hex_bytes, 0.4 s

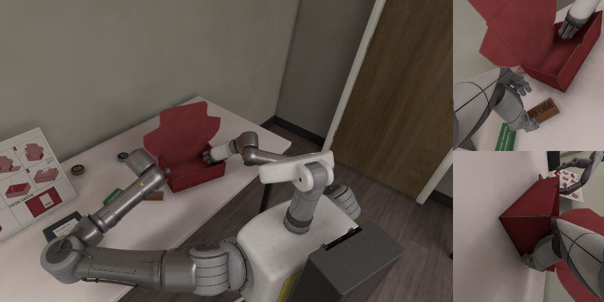R 17 946 1114, -29 73 62, -88 5 -46, 3, tips 17 42 133, 21 62 134, 7 62 134, -12 62 130. L -218 888 875, -1 100 1, 10 1 -100, 65, tips 12 -10 134, 25 -91 136, 6 -91 136, -11 -92 131. Base. Camera 1748, 6 62 78, 100 -9 0

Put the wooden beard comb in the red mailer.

800800800800800800FFF7F38008008008008008008008008008008007FA80C82F7EC8157C45FF800800800800800800800800800800800800800800800
